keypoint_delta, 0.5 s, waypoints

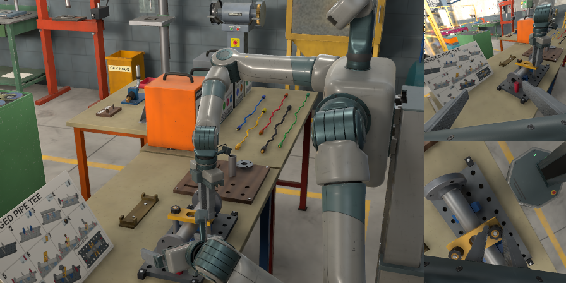R -27 870 1496, 0 100 0, 53 0 -85, 31. L -106 725 1090, -42 41 81, 89 0 46, 128. Base. Camera 986, 0 38 92, 100 1 0

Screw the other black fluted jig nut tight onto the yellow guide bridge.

R500500500511500497491500502 L500500500500500500500500500 B500500500
